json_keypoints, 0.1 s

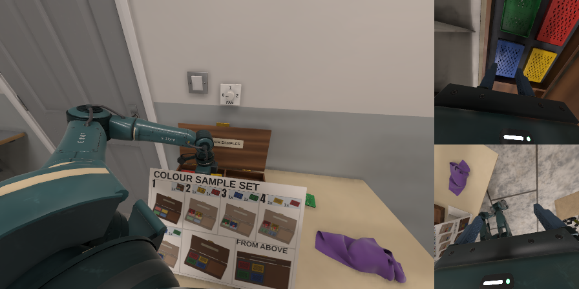R 332 -401 415, 0 0 -100, -34 -94 0, 110. L 384 354 89, 1 0 -100, 86 51 1, 40. Base. Head 40 33. Camera 98 57 549, 64 54 -55, 64 -77 0
{"right": {"points": [332.5, -401.1, 535.1, 354.4, -339.4, 415.4, 310.1, -461.6, 414.9]}, "left": {"points": [382.9, 354.0, 208.6, 410.0, 369.1, 88.9, 358.3, 338.7, 88.4]}, "base": [0.0, 0.0, 0.000], "head": [0.699, 0.577]}

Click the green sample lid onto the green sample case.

{"right": {"points": [332.9, -400.9, 535.0, 354.6, -339.4, 415.1, 310.3, -461.7, 414.9]}, "left": {"points": [392.4, 352.1, 213.6, 419.0, 367.0, 93.7, 367.4, 336.5, 93.4]}, "base": [0.0, -0.2, 0.000], "head": [0.696, 0.576]}
